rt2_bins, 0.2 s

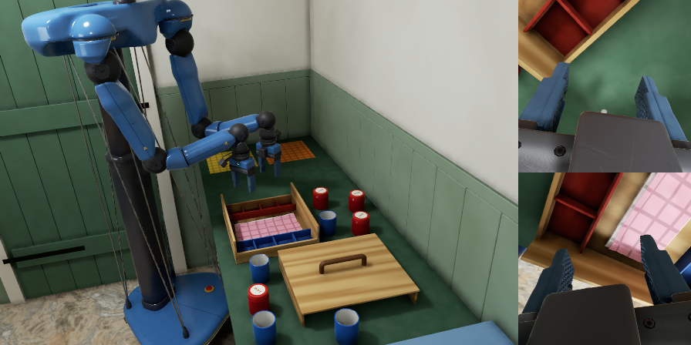R 404 54 162, 0 0 -100, 97 -25 0, 69. L 445 209 163, 0 0 -100, -97 26 0, 68. Base. Camera 1163 -1266 955, -42 80 -44, 90 43 -8

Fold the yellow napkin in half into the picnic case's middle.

0 128 128 128 128 128 128 69 128 128 128 128 128 128 70 128 129 129
